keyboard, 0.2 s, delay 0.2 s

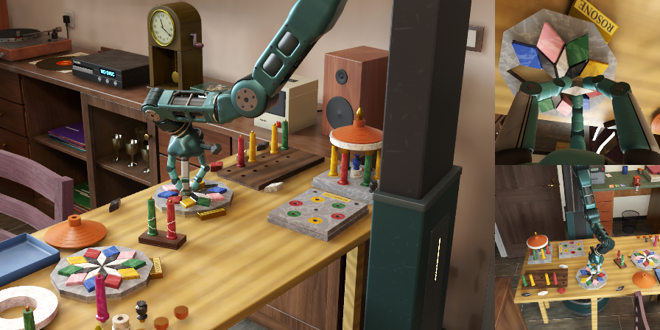R -155 721 1674, 0 100 0, -86 0 -51, 21, tips 0 -19 152, 15 9 152, -17 10 153. Base. Camera 1615, 0 37 93, 100 0 0

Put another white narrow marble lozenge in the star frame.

> a1 f5 s1 q2 x15
